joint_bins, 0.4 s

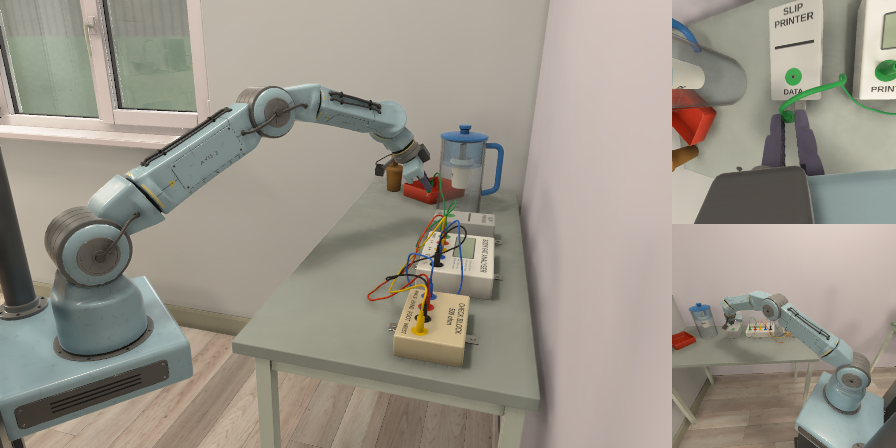R joints -7 56 -6 49 -28 50 44, 845 11 927, 55 -21 -81, -63 -74 -23, 11. Torso joints 427. Base. Camera -16 -880 1268, 51 78 -35, 84 -55 0

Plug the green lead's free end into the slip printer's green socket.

128 135 124 129 112 104 104 0 128 128 128 128
